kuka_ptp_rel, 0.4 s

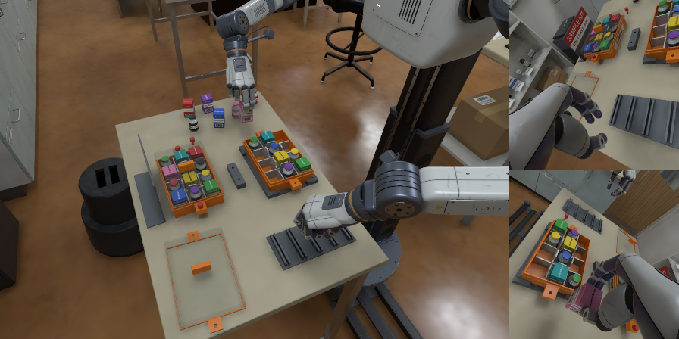R joints 16 54 -32 114 80 -64 -43, 420 -201 152, 0 3 -100, 24 97 3, 30, tips 15 23 124, 24 68 125, 6 68 125, -10 42 56, -22 41 51. L joints 38 70 -61 110 76 -40 -14, 471 275 153, 0 0 -100, -68 74 0, 23, tips 15 -28 124, 24 -66 126, 6 -66 125, -10 -41 66, -21 -39 59. Torso joints 880. Base. Camera 769 579 761, -30 -62 -72, -90 43 0

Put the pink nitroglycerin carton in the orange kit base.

R: PTP_REL {A1 7.70, A2 -13.24, A3 -9.18, A4 -4.42, A5 -6.42, A6 -5.02, A7 -0.89}
R: GRIP(15.2)
L: PTP_REL {A1 -0.02, A2 0.06, A3 0.00, A4 0.18, A5 -0.18, A6 0.01, A7 0.20}
L: GRIP(23.1)
